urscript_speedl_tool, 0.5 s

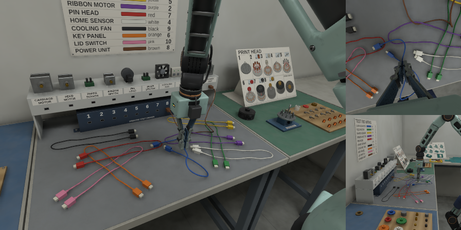R 60 411 547, -2 100 4, 93 0 38, 2. Base. Camera 1263, 3 49 87, 100 -6 0

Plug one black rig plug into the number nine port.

speedl(in_tool([0.000, 0.000, 0.000, 0.00, 0.00, 0.00]), a=5)
rq_move(207)
set_base([0.000, 0.000, 0.000])
